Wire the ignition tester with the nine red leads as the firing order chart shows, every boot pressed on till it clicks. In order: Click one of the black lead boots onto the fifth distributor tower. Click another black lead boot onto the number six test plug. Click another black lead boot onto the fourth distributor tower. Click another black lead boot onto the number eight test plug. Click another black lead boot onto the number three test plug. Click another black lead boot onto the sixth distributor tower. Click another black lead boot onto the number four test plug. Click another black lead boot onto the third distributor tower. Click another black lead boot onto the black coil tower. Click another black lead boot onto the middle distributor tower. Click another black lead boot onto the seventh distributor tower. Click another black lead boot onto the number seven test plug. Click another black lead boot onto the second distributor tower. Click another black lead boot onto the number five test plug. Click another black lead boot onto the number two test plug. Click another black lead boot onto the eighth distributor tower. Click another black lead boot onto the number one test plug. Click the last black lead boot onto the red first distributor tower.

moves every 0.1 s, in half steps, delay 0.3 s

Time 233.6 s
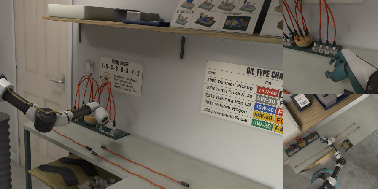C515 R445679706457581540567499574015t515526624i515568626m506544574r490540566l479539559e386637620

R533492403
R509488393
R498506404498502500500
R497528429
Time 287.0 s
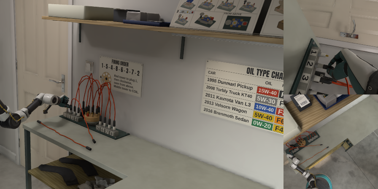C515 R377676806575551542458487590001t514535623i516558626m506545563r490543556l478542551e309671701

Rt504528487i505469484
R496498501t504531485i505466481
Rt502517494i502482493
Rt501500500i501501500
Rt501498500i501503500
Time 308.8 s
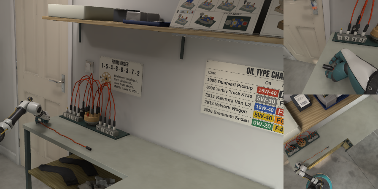C515 R331697775457581541569500572014t516527625i515568626m506543574r490540566l478540559e297681669

Rt499505500i501493500
Rt499505499i501492499
Rt500505498i501493498
Rt500512496i502488495m500500498r500501498l501500499
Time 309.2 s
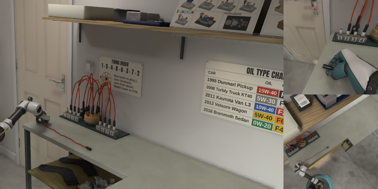C515 R331697775457581541569500572005t516532625i515561626m506543574r490540566l478540559e297681669

Rt501518494i503482493m500500497r500500497l501500497
Rt501519494m500500497r500500497
R498496500i503483493m500500497r500500497l500500498
R498490501m500500497r500500497l500500498
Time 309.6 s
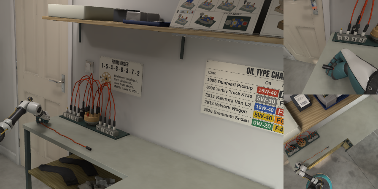C515 R331697775457581541569500572003t516533625i516558626m506544573r490540565l479540558e297681669

R498484501t500515495i502485494m500500497r500500497l500501498
R498478501t500510497i500490497m500500497r500500497l501501498
R498482500t501509497i500492497m500500497r500501497l500501498
R498488500m500500497l500501498
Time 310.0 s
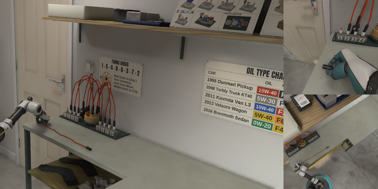C515 R331696775457581541569500572003t516533625i517558626m507544569r490540561l479540555e297681669

Rm500500497
Rm500501498r500501499
hold
hold
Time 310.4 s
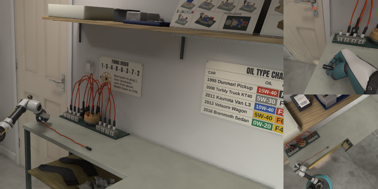C515 R331694775457581541569500572003t515533624i516559626m507544565r490541558l479541552e298681670

Rr499501499
hold
R500498500
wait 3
R498486501499498496500t502513496i502487496
R496474501499494489500t503517494i503483494
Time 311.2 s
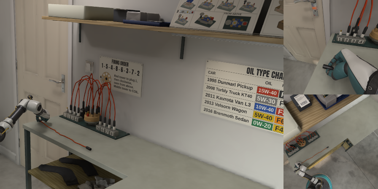C515 R331694775457581541569500572004t515533624i516559626m507545564r490542557l478542552e298681670

R497456503497490481500t503518494i503482494m500500499l500500499
R499446506495484472500r500501499
R503444513494482466500
R508452518495480464500
R511460523493480463500
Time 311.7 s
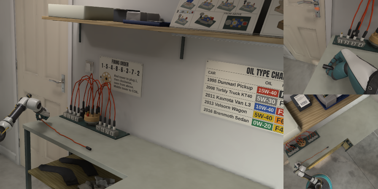C515 R331690775461584538566497575003t516534624i516559626m507545564r490542557l478542552e297681672

R514468526493480463500
R515474529493480463500
R515478529495480464500
R515482529495480462500
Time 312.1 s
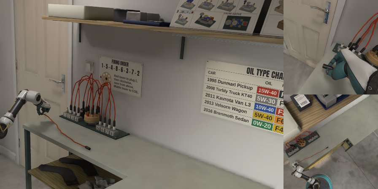C515 R334681778478593531554485583003t517534624i516559626m507545563r490543556l478542551e296680683

R513484528495480462500
R513486528493480461500
R514488526493480463500
R516490527495480464500
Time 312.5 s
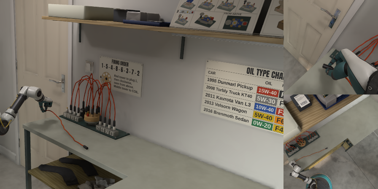C515 R338678783498597525537477590003t517534624i516559626m507545563r490543556l478542551e294678692

R516492527495480464500t500517494i503482493
R514490526495480464500
R514490526495480462500
R514490526495480462500
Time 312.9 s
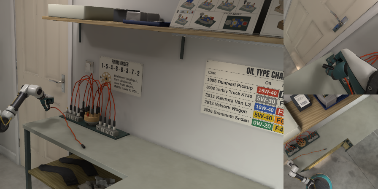C515 R342676789519596522518474595003t517534624i516559626m507545563r490543556l478542551e292675699

R516490527495480464500
R516488527495480464500
R518486527495480462500
R516484527493480461500
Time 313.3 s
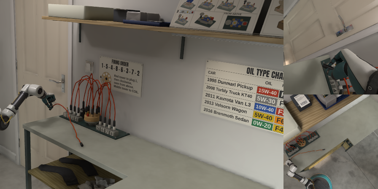C515 R346674794540589523498476597003t517534624i516559626m507545563r490543556l478542551e290674703

R514478524493480463500
R510470519495480464500
R509468515495480464500
R519480521495480464500
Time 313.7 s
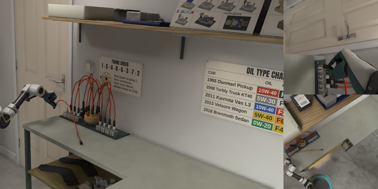C515 R351672800558577526480483596003t517534624i516559626m507545563r490543556l478542551e291672706

R535496534494482466500
R552512540496488476500
R560518540499494487500
R552514530t500520493i504478491
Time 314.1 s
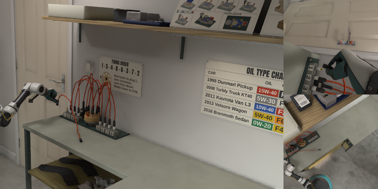C515 R354667805571562532463494593003t517534624i516559626m507545563r490543556l478542551e291671709

R537510518t500524491i505475489
R520504509t501527489i506472487
R509500504t500520493i504479491m500501499r500501499l500501499
R504498501t499516495i503482493
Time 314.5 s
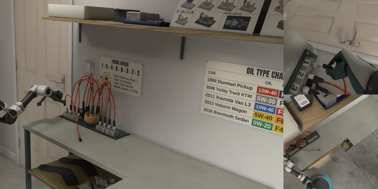C515 R366670812576555535458500591003t517534624i516558626m507545563r490543556l478542551e300667712

R500496500
Rt504517495
Rt507518494
hold
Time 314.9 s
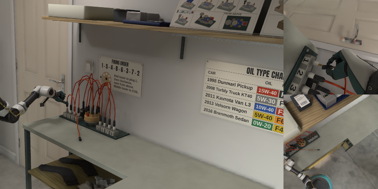C515 R369671814576555535458500591002t514534624i524557626m507546562r490544555l478542550e303666713

Ri503484494l501499501
hold
hold
hold
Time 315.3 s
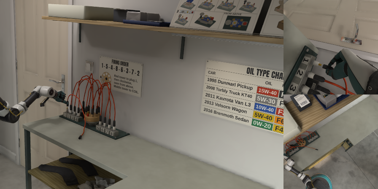C515 R369671814576555535458500591004t516533625i516557626m507546562r490544555l478543550e303666713

Rt500518494m500499501r500499500
hold
hold
hold
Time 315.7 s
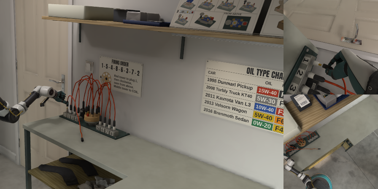C515 R369671814576555535458500591004t518533625i516558626m507546562r490544555l478542551e303666713

hold
R494498499491500496500
R494502499485498492500
R494506499
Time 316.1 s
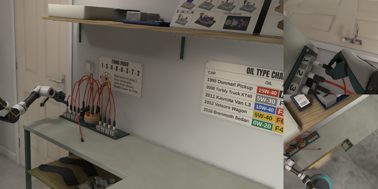C515 R369671814576555535458500591003t518533625i516558626m507545563r490543556l478542551e303666713

R497512497499500498500
R499514496506500501500
R500510494509500504500
R499506496507500504500t500520493i503482493
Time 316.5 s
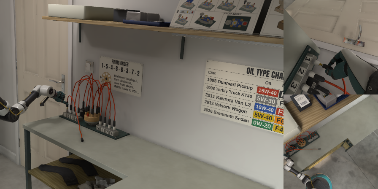C515 R369672814577554533457507590003t518533625i516558626m507545563r490543556l478542551e302665714

R499504498503500503500t501524491i504478491
Rt502527488i504475488
Rt503530486i506472486
R499502498t504533484i507469483
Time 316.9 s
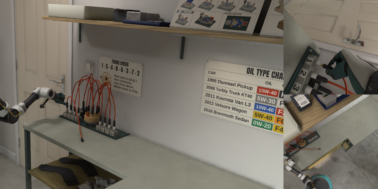C515 R369674813576554535457501590003t517533625i516558626m507545563r490543556l478542551e302666712

Rt504536482i507466481
R499506496501500502500
R500512494509500504500t504535483
R500518492515500508500
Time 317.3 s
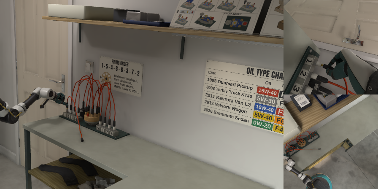C515 R369674813576554536457501590002t516534624i516558626m507545563r490543556l478542551e302667712

R502522490515500508500
R502526492513500507500
R502530492507500506500
R501532494
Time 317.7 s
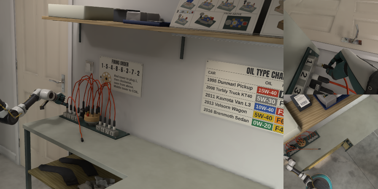C515 R369675813575554539457494590002t516534624i516558626m507545563r490543556l478542551e303668709

hold
Rt509532484
hold
hold
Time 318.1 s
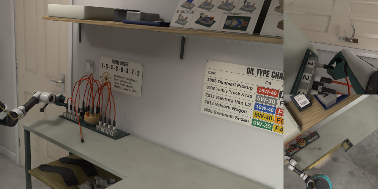C515 R369677813573553543457486589001t513536624i516559626m507545563r490543556l478542551e303670706

hold
R499512496490500499500
R498504500484500496500
R496496501483500494500
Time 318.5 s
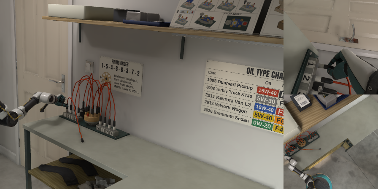C515 R369677813573553543457486589000t512537623i516560626m507545563r490543556l478542551e303670706

R494490500483502494500
R494490500
R494490499494500499500
hold
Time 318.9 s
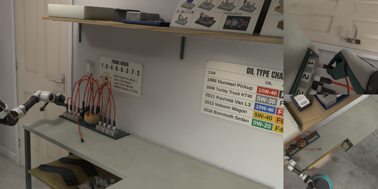C515 R369676813574554540457492590001t514536624i516559626m507545563r490543556l478542551e303669709

R497492497t506530486i506467483
Rt507533483i508465480
R496494499
R498498501i507465480
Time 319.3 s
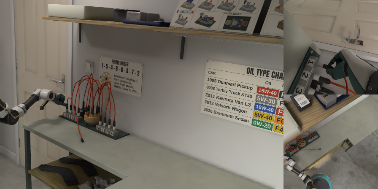C515 R368676813575555537457498590001t516536624i516559626m507545563r490543556l478542551e302668710

Rt503518494i503481493
R498498501t500501500i500501500
Rt500499500i500503500
Rt501497499i500505500
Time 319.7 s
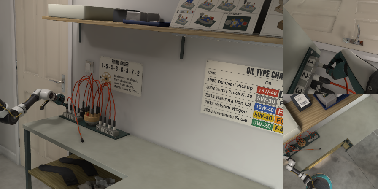C515 R368676813575555537457498590001t516535624i516558625m507545563r490543556l478542551e302667711

Rt500494499i499508500m500500502r500499502l500499501
Ri499506500m500497504r500497503l501497503
Ri499503500m500499507r500498506l500498505
Rt499499501m500500504r500499504
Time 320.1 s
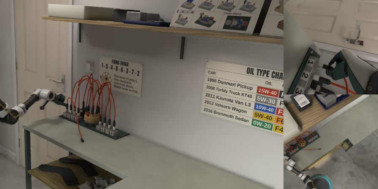C515 R368676814575554537457498590006t516531624i516561626m507545563r490543556l478542551e302667711

R497494497t499501501i500499500m500500503l500500502
R493494496m499500502r500500502l501500502
R485490494t500501500
R478484490m500500502r500500502
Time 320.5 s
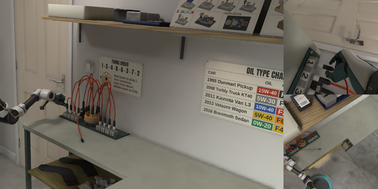C515 R368676814575555537457498590014t516527624i515567626m507543569r490540561l478539555e302667711

R466474481t500498500i500501500m500500502r500500502l500500502
R448464470500502500500m500500502r500500502
R444462455500508500500t500499500m500500502r500500502l500500502
R455468435500516500500m500501502
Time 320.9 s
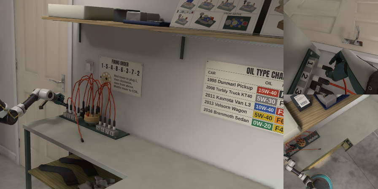C515 R366675813575554537457498590012t515528625i515566626m506543571r490540563l479539557e300668710

R489482423500524502500r500500501
R533494420501532504500
R568502427501536504500
R581506432501538502500
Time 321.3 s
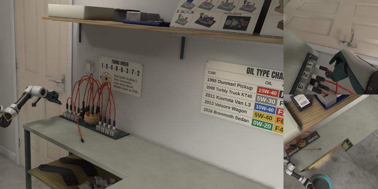C515 R357669804577554533462498592014t515526625i515568626m506543573r490540565l478539560e291672707

R579506440500540502500
R574504445500540502500
R572502446501540502500
R568502445501540502500
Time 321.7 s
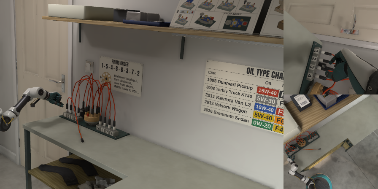C515 R368669789581557516484496599014t515526625i515568626m506543574r490540566l478539560e295675699

R564504444501540502500
R560502441500540502500
R555502438499540504500
R549502436501540504500
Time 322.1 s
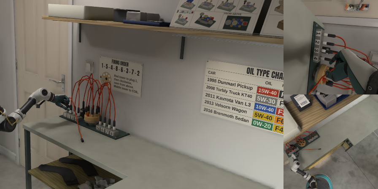C515 R383671777581558494511496599014t515526625i515568626m506543574r490540566l478539560e305674696

R546502433501540502500
R543502428500542502500
R538502425499540504500
R534502422501540504500
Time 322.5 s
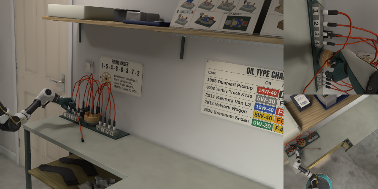C515 R394672764575561473537496593014t515526625i515568626m506543574r490540566l478539560e312672693

R533502420501540504500
R534502416500540502500
R535500412500540502500
R538500407499540504500
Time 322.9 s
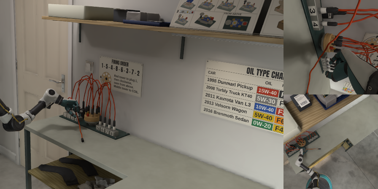C515 R402674749563563454561497579014t515526625i515568626m506543574r490540566l478539560e319670689

R539504403501540504500
R540510399501538504500
R536524406500534502500
R531540419500528502500
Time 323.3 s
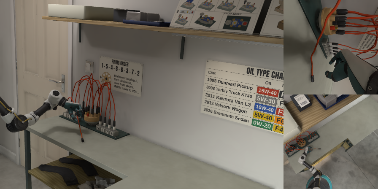C515 R409675731547564439581498559014t515526625i515568626m506543574r490540566l478539560e327668683

R521552443500520502500
R509544471500510500500
R500530492500504500500
R496512501
